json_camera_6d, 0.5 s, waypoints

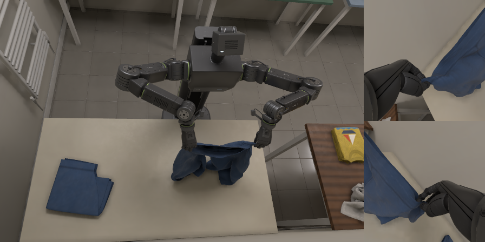R 36 111 1157, -12 40 91, 28 89 -36, 0, tips 13 42 101, 25 46 105, 3 48 105, -11 42 102, -24 43 92. L 360 106 1205, -12 40 91, 13 -90 41, 0, tips 16 -41 101, 14 -53 106, 4 -42 103, -10 -42 102, -23 -44 92. Base. Camera 1445, 12 -40 -91
{"right": {"position": [0.036, 0.111, 1.157], "rotation": [0.952, -0.213, 0.219, 0.282, 0.891, -0.356], "gripper": 0.000, "thumb": [0.013, 0.042, 0.101], "index": [0.025, 0.046, 0.105], "middle": [0.003, 0.048, 0.105], "ring": [-0.011, 0.042, 0.102], "little": [-0.024, 0.043, 0.092]}, "left": {"position": [0.360, 0.106, 1.205], "rotation": [-0.984, -0.171, -0.052, 0.135, -0.900, 0.415], "gripper": 0.000, "thumb": [0.016, -0.041, 0.101], "index": [0.014, -0.053, 0.106], "middle": [0.004, -0.042, 0.103], "ring": [-0.010, -0.042, 0.102], "little": [-0.023, -0.044, 0.092]}, "base": [0.000, 0.000, 0.000]}

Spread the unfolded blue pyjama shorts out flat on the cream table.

{"right": {"position": [0.044, 0.088, 1.105], "rotation": [0.952, -0.213, 0.219, 0.281, 0.891, -0.357], "gripper": 0.000, "thumb": [0.017, 0.063, 0.087], "index": [0.016, 0.031, 0.098], "middle": [0.004, 0.039, 0.101], "ring": [-0.011, 0.041, 0.102], "little": [-0.023, 0.043, 0.092]}, "left": {"position": [0.367, 0.082, 1.154], "rotation": [-0.984, -0.170, -0.053, 0.133, -0.901, 0.414], "gripper": 0.000, "thumb": [0.017, -0.062, 0.089], "index": [0.017, -0.031, 0.097], "middle": [0.004, -0.037, 0.101], "ring": [-0.010, -0.043, 0.102], "little": [-0.023, -0.045, 0.092]}, "base": [0.000, 0.000, 0.000]}
